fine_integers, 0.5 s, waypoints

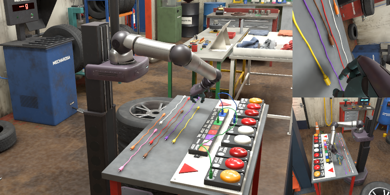R 393 297 49, 1 57 -82, -98 -14 -11, 12, tips 15 28 124, 15 66 125, 7 44 74, -10 40 66, -21 39 59. Base. Camera 877 -1640 764, -37 87 -33, 92 38 -2
39285,29721,4893,-20089,16883,5114,1228,1528,2755,12440,1534,6592,12523,666,4373,7356,-954,4026,6581,-2143,3862,5923,0,0,0

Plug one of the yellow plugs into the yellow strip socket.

39352,29235,1315,-17772,18534,8619,1221,1579,2821,12440,1528,6557,12516,660,4386,7316,-957,4038,6584,-2098,3841,5876,-15,8,0
